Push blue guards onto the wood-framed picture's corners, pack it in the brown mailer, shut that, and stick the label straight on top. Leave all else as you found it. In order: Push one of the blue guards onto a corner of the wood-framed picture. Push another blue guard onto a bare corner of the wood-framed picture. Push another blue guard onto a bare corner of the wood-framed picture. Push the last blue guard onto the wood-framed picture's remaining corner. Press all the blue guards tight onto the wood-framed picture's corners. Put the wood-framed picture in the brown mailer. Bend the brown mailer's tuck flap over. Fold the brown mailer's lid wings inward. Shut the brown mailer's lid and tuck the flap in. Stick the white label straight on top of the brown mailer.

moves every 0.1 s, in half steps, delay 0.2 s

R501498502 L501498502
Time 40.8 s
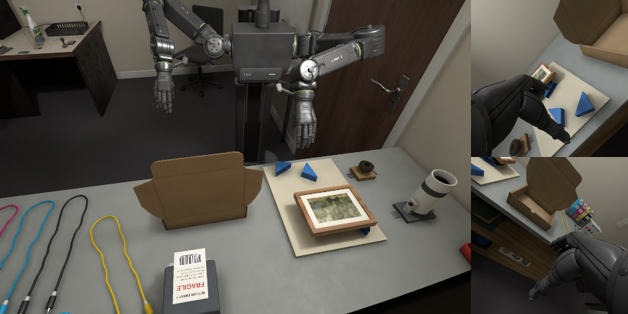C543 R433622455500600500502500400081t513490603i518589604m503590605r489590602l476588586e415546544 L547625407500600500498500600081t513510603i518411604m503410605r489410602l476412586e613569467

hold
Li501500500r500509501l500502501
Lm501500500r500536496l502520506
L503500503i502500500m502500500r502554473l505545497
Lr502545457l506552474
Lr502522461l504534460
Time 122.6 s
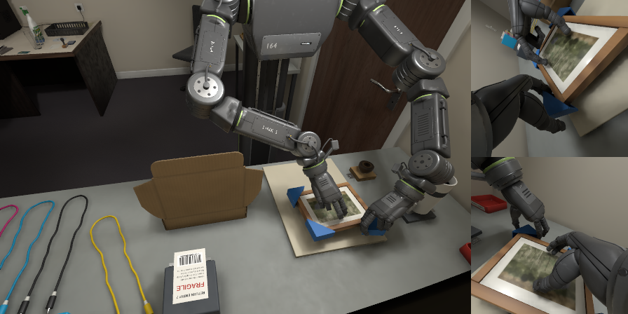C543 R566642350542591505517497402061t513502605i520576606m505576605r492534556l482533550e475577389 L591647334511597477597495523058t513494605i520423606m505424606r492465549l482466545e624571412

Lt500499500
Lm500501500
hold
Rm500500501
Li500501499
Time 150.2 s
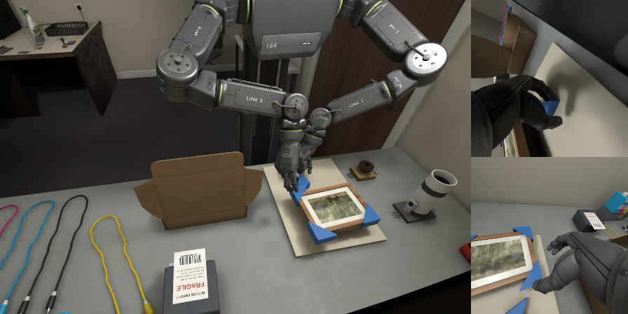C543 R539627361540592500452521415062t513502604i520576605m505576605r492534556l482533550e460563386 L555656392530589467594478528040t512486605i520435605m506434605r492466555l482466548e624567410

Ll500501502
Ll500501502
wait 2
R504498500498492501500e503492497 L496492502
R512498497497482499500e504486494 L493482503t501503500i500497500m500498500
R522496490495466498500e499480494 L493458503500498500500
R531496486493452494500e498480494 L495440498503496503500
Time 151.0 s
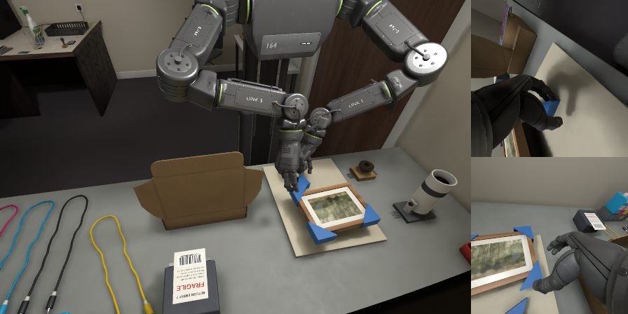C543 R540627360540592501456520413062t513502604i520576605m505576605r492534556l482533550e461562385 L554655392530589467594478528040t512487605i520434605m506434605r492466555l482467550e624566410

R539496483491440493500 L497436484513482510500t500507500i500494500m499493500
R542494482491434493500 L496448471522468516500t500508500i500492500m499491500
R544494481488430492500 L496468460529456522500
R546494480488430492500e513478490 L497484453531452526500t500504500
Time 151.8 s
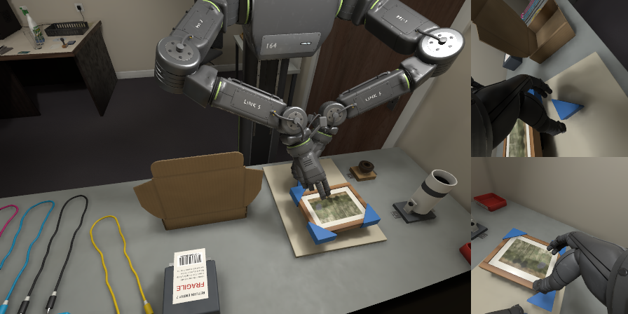C543 R554626355538590521529511405062t513502604i520576605m505576605r492534556l482533550e463554383 L553643382518598500582485556061t513497605i520424605m505424605r492466555l482467550e627558409

R537494486491442493500r500500499e572434475 L500498489508486508500
R530494489493456494500e574438481
R526492489493466494500e554468489 L501500502
R523492488494470496500e513528501 L501498502500500500500
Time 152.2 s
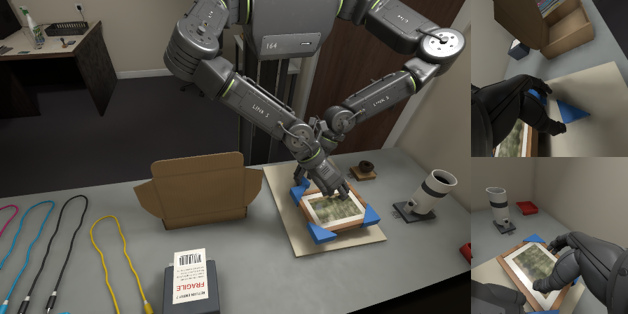C543 R561626352531590530561505421062t513502604i520576605m505576605r492534555l482533550e474544379 L552643379511599509576486564061t513497605i520424605m505424605r492466555l482467550e627558409

R522494490492468497500e491574508
R519498494494464496500e488594512
R515496495496468495500e498570512
R513498499498476494500e506550508
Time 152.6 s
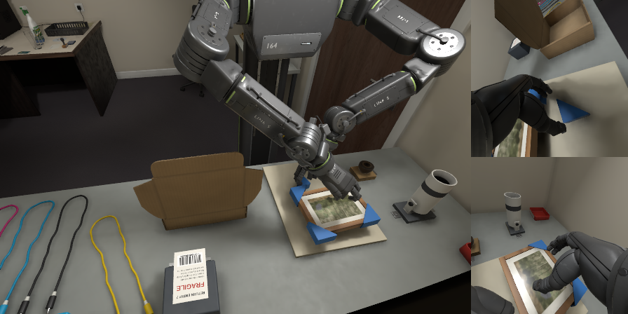C543 R565625350527591532575501434062t513502604i520576605m505576605r492534555l482533550e476550379 L552643379511599509576486564061t513497605i520424605m505424605r492466555l482467550e627558409

Re503532507
hold
hold
hold
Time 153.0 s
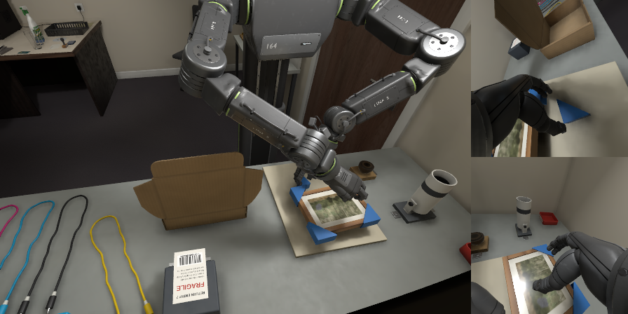C543 R567624349526590534582498442062t513502604i520576605m505576605r492534555l482533550e476557380 L552643379511599509576486564061t513497605i520424605m505424605r492466555l482467550e627558409

hold
L498512501
L496524502
L496538502
L496546502
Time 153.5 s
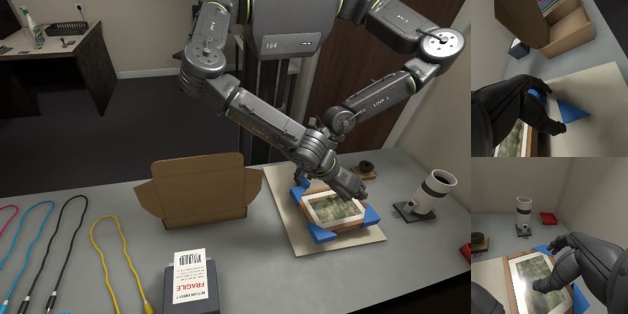C543 R567625349526590534582498442062t513502604i520576605m505576605r492534555l482533550e476557380 L552644379511599509576486564061t513497605i520424605m505424605r492466555l482467550e627559409

L499550503
L501548502
L501538502
L499526503
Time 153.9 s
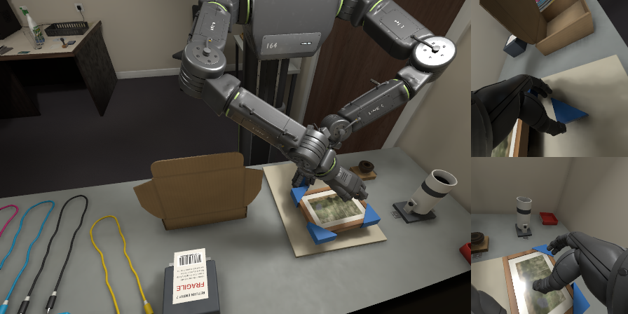C543 R567625349526590534582498442062t513502604i520576605m505576605r492534555l482533550e476557380 L552652379511599509576486564061t513497605i520424605m505424605r492466555l482467550e624565410

L499514503
hold
hold
Lt500498500i500504500m500503500
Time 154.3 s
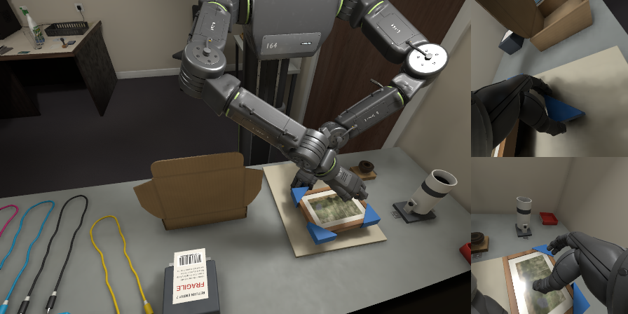C543 R567625349526590534582498442062t513502604i520576605m505576605r492534555l482533550e476557380 L552657379511599509576486564061t513497605i520424605m505424605r492466555l482467550e623568410

Lt500492500i500509500m500509500
Lt500489500i500513500m500512500
Lt500489500i500513500m500512500
Lt500490500i500512500m500512500
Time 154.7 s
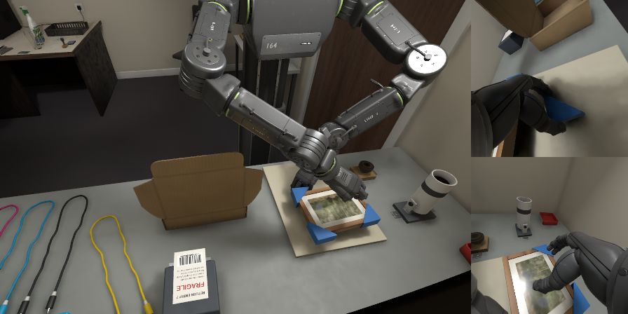C543 R567625349526590534582498442062t513502604i520576605m505576605r492534555l482533550e476557380 L552657379511599509576486564052t513493605i520430605m505429605r492466555l482467550e623568410

Lt500499500i500499500m501500500
Lt501494499i499499500m501499499r500500499l500500499
Lt501489498i499500499m500499498r500500497l501500498
Lt501489498i499504499m500503499
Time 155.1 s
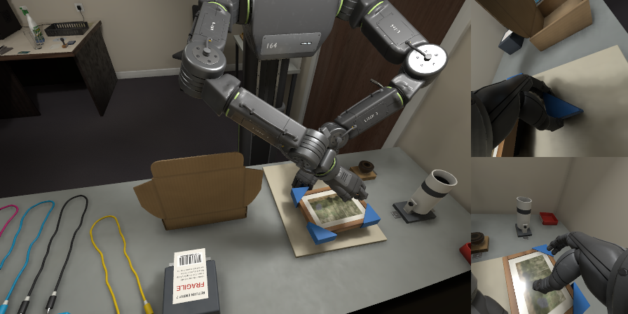C543 R567625349526590534582498442062t513502604i520576605m505576605r492534555l482533550e476557380 L552657379511599509576486564040t512489605i521437605m505437606r492466555l482467550e623568410

Lt500488498i499509499m500507499l501499498
Lt500490499r500500498l501500498
L499498503t500489499m500507499r500500498l500500498
Lr500500498l500500498
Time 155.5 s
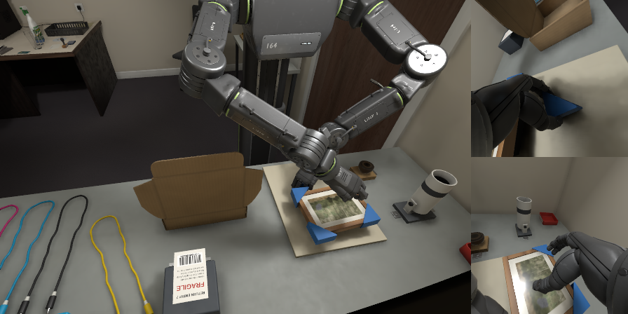C543 R567625349526590534582498442062t513502604i520576605m505576605r492534555l482533550e476557380 L552657379511599509576486564036t513486604i520438605m505437605r492467553l483467547e623568410

Lt501488498m501504499r500500498l500500498
hold
Lr500500498l500499498
L501496502
L501482502
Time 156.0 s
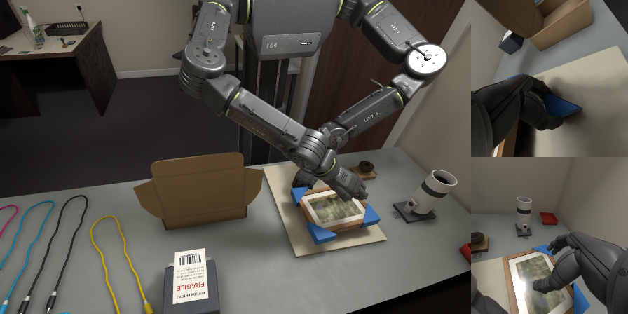C543 R567625349526590534582498442062t513502604i520576605m505576605r492534555l482533550e476557380 L552657379511599509576486564035t513486604i521439605m505439605r492467550l483467545e623568410

R499502503 L501460502r499499499l500499499
R499524503498500501500 L503430503499494498500
R499546503 L508408503500486496500e525444493
R499562503 L519406503499476494500e530444498
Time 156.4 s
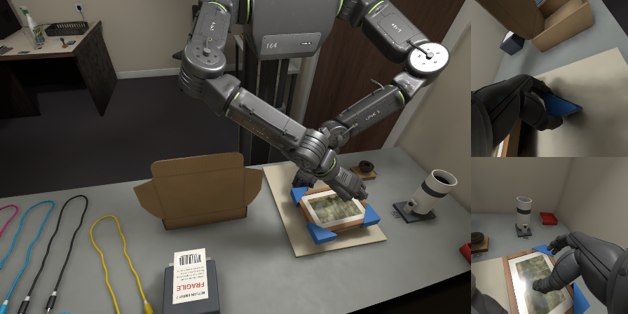C543 R567625349526590534582498442062t513502604i520576605m505576605r492534555l482533550e476558381 L552653379511599509576486564035t513486604i521440605m505439605r492466548l482466543e625564410

R499562503498500501500 L529416502501466493500r500499499
R499550503 L545444502502456488500
R499534503 L555470502501446487500
R501518502 L562490501502440484500
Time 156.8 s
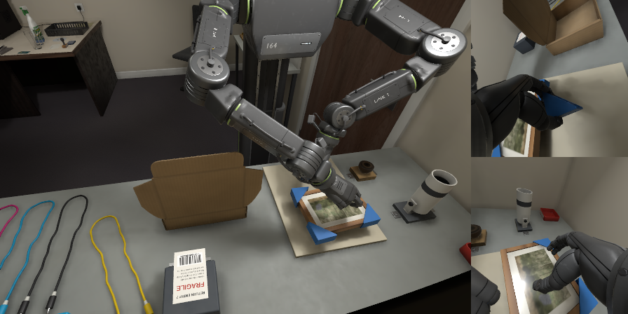C543 R567635349525591534582498443062t513502604i520576605m505576605r492534555l482533550e479565383 L556638379513599511564484575035t513486604i521440605m505439605r491465548l482465543e631556411

L566498502502436484500e514506511
L566500502501434482500e510506509
L569500503501434482500e507502506
L567500504501436482500e498490496
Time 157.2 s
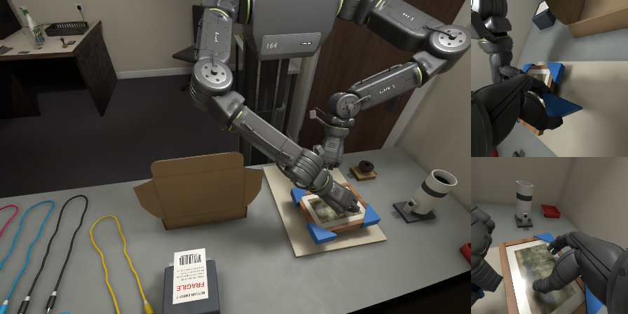C543 R567639349525591533582498443062t513502604i520576605m505576605r492534555l482533550e479567383 L567636379516597517533478592035t513486604i521440605m505439605r492465547l482465543e634557413

L569500503501436482500e492470486
L566500502501436482500e487460480
L565504500501436482500e481460478
L555518500502444484500e474470476
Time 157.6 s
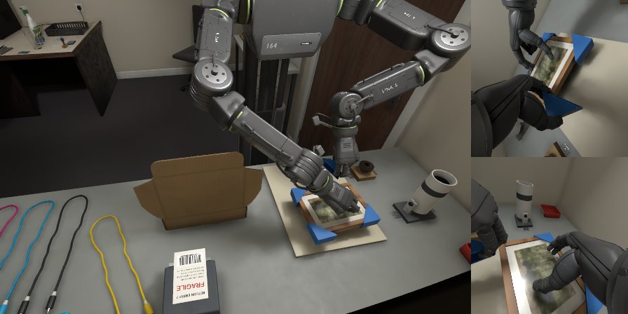C543 R567639349525591533582498443062t513502604i520576605m505576605r492534555l482533550e479567383 L579636380518595524493476597035t513486604i521440605m505439605r492465547l482465543e634554412

L544532501501454487500e471486478
L529538501500468491500e470498480
L518532501499478494500e477504486
L507520501
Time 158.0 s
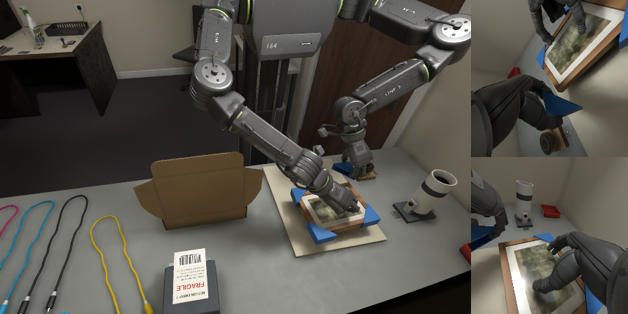C543 R567639349525591533582498443062t513502604i520576605m505576605r492534555l482533550e479567383 L588639380517594531460478589035t513486604i521440605m505439605r492465547l482465543e630550409

hold
hold
hold
R500508504 L501506497505496496500t501489498i498504499r500499500
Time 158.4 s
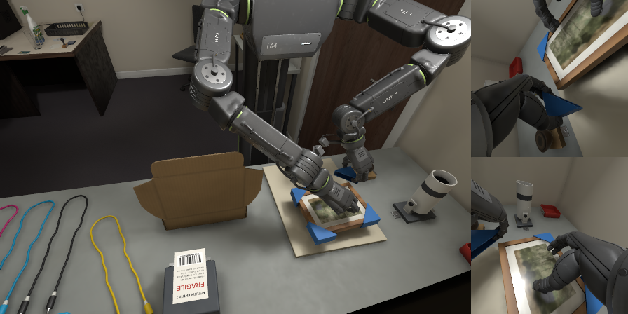C543 R567639349525591533582498443062t513502604i520576605m505576605r492534555l482533550e479567383 L589643380516593532454479586035t513486604i521440605m505439605r492465547l482465543e628551408

R501518506 L500512491510492493500t501491499m500503500e469502483
R500524504 L499514487510492493500t501492499i499503500m500502500e463496479
R499520503 L497510484t501493499i499502500e469494483
R498512501 L499506483e480494489
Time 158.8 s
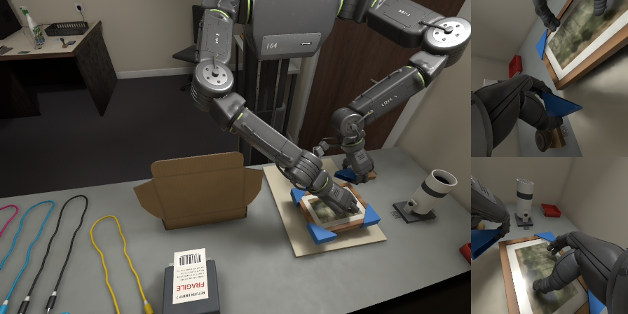C543 R567641350525591533582498443062t513502604i520576605m505576605r492534555l482533550e480569384 L590645379518591537450476583035t513486604i520440605m505438605r492464547l482465543e625551406

R500510504 L501504482t500495499i499501500m501501499r500500501l500500501e489502496
R500508504 L503504486t499496499l500500502e492504497
L502506490t499496500m501500500r500501502l500501502
L502508495496502502500r500501502
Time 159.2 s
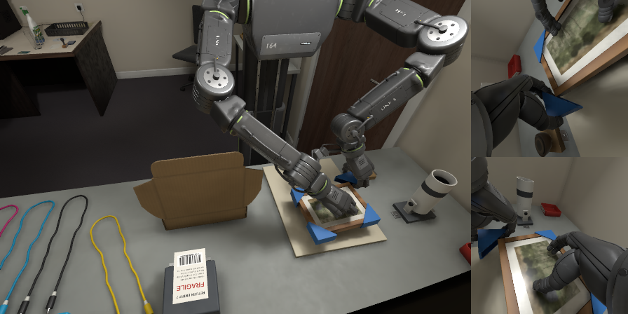C543 R567642349526591532582497442062t513502604i520576605m506576604r492534555l482533550e481571385 L589646376518591537450476583036t513487604i520439605m505438605r492464548l482465544e622551404

Rm498501502 L502508499491500504500l501501501
Rt500501500 L502506499482500510500
L503506497478500514500e532512519
L503506492476500515500t501494499i500501500m500502499
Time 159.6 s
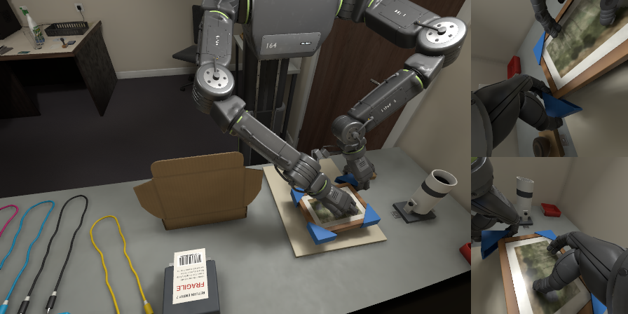C543 R567642349526591532582497442062t513502604i520576605m506576604r492534555l482533550e481571385 L590647375516593533450479584036t511488605i520440605m505438605r492465550l482466545e623551405

Rm498500502 L504504489478500514500t502493499
L504502485485500511500
Rm498501502 L504500483490500507500
Rm498501502 L504498479l500499500
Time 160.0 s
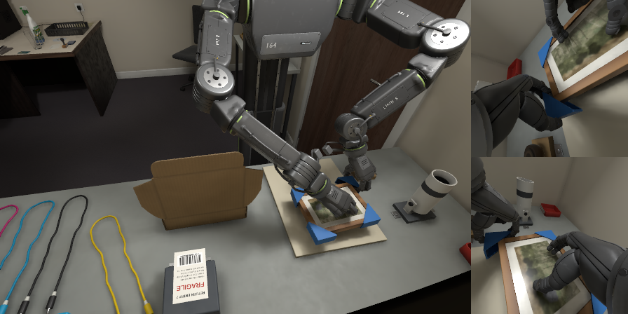C543 R567642349526591532582497442061t513503604i520576605m506576605r492534555l482533550e481571385 L590648373508597521452485587036t510488604i520441604m505439605r492465550l482466545e628553408

L504498479
L502500484
L502500490
hold
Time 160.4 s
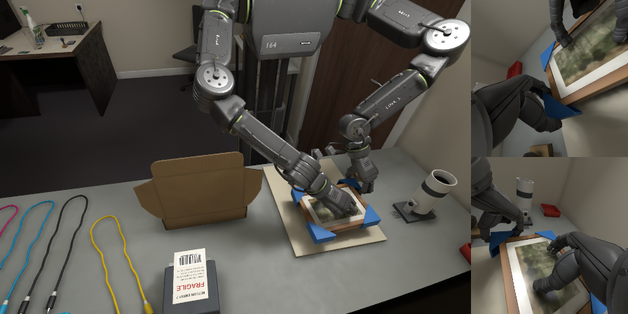C543 R567642349527591532582496442061t513503604i520576605m505576605r492534555l482533550e481571385 L590647370507598519452487587037t510489604i520440604m505439604r492465550l482466545e629553408

hold
hold
L498500501500492500500r500500499
Rm498502501 L496500502500484500500t502494500i500499501m500499500r500500501l501501501
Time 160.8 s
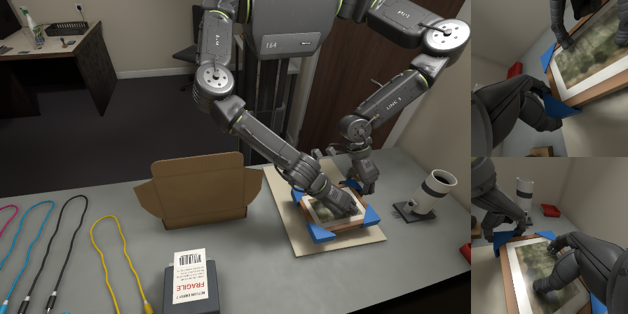C543 R567642349527591532582496442061t513503604i520576605m505576605r492534555l482533550e481571385 L590647369507598519452487587036t511488604i520440604m505439605r492465550l482466545e629553408

L495502498500476500500t502499500i500495501m501495501r500500503l500500501
L494502496500470500500t502500500i500494500l501502503
L494502492500470500500t502505500i500490500m501491500r500500503
L494502492500472500500t502501500i499494500m500495500l500501503
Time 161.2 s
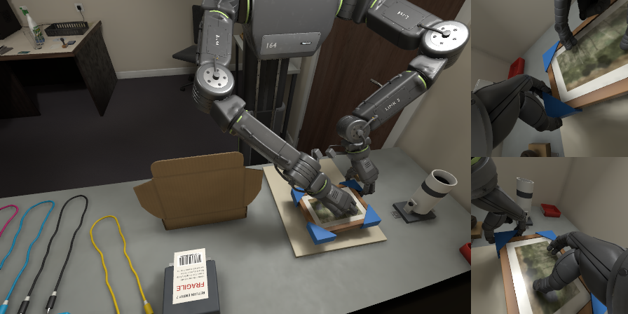C543 R567642349526591532582496442061t513503604i520576605m505576605r492534555l482533550e481571385 L590647369505598519442487581040t511488604i520437605m505436605r492465552l482466547e627554408

L498502490501484502500t502506500i499488500m500491500r500500502
L500502491501496502500t502502500i499492500m500495500
L503502492500506500500t502506500i500487500m501491500l500500501
L503500492500510500500t502503500m500498500r500501501
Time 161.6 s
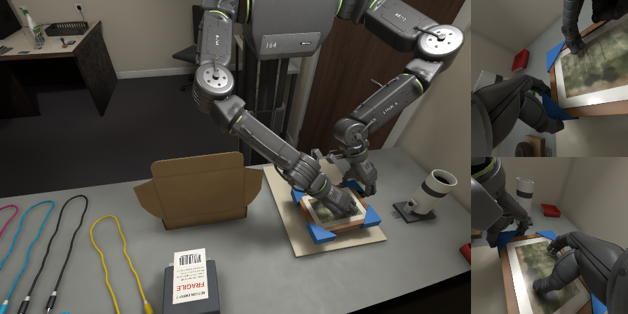C543 R567642349527591532582496442061t513503604i520576605m505576605r492534555l482533550e481571385 L589647368502598520433487573054t512495604i519429605m505427605r492465555l482467549e625556407

L503500492500510500500t502506500i500490499m500497500e496492495
L502500495500510500500t502505500i500499500
L502500495500508500500t502506500m500497500
L501498493500508500500t501505500i500502501m500496500
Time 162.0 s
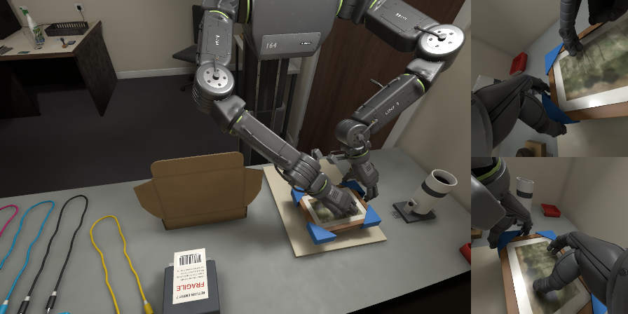C543 R567642349526591532582496442061t513503604i520576605m505576605r492534555l482533550e481571385 L589648366504598520438487577069t513501604i520417605m505423605r492466556l482467550e625555407

L502498495500506500500i500499501m500496500
L502500495t500501500
L501500497500502500500t500498500
Lt499497501
